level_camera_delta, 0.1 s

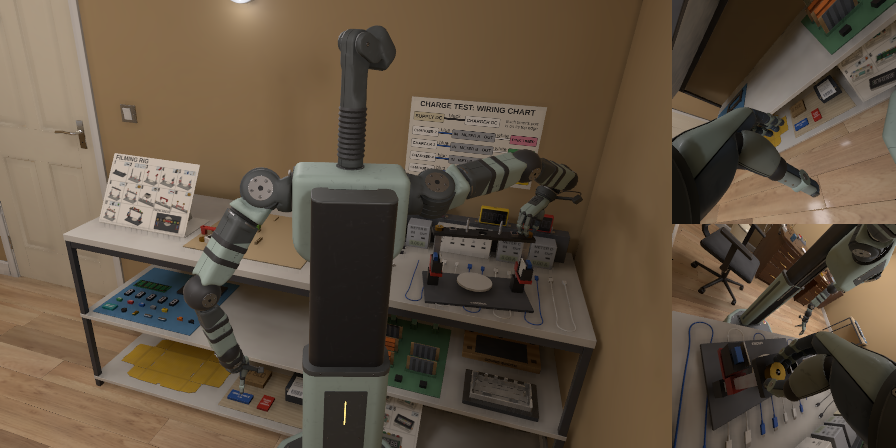R 638 613 1380, 0 100 1, -89 0 -45, 24, tips 12 22 105, 20 57 106, 5 59 105, -9 34 55. L -262 1092 1210, 2 100 1, 3 1 -100, 81, tips 13 10 103, 18 -89 104, 3 -90 105, -11 -90 102. Base. Camera 1620, 1 40 92, 100 -3 0

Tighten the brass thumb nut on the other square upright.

R500500500500522500483t501512497i499495498m500494498r500500498 L500500500t500500500 B500500500
